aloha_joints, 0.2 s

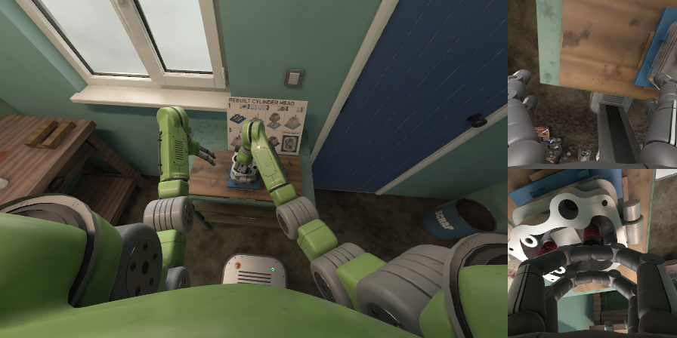R joints -29 13 40 53 150 118 6, 531 102 136, 7 24 -97, -97 26 -1, 0, tips 18 -5 128, 18 5 128, -18 5 130, -18 -5 130. L joints 14 -14 84 37 131 132 -144, 507 308 182, 3 1 -100, 16 -99 -1, 126, tips 19 83 142, 18 -82 141, -18 -82 142, -18 82 142. Torso joints 831. Base. Head 5 58. Camera 98 7 813, 53 5 -85, 9 -100 0
[0.250, -0.244, 1.460, 0.648, 2.291, 2.308, -2.512, 1.00, 0.019, 0.083, 0.142, 0.018, -0.082, 0.141, -0.018, -0.082, 0.142, -0.018, 0.082, 0.142, -0.504, 0.223, 0.695, 0.933, 2.626, 2.056, 0.109, 0.00, 0.018, -0.005, 0.128, 0.018, 0.005, 0.128, -0.018, 0.005, 0.130, -0.018, -0.005, 0.130, 0.831, 0.000, 0.000, 0.000, 0.089, 1.012]

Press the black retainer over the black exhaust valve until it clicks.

[0.250, -0.248, 1.466, 0.649, 2.288, 2.311, -2.514, 1.00, 0.018, 0.082, 0.142, 0.018, -0.082, 0.142, -0.018, -0.083, 0.141, -0.018, 0.083, 0.142, -0.499, 0.205, 0.717, 0.951, 2.624, 2.079, 0.094, 0.00, 0.018, 0.012, 0.115, 0.018, -0.023, 0.106, -0.018, -0.024, 0.104, -0.018, 0.024, 0.104, 0.830, 0.000, 0.000, 0.000, 0.090, 1.012]
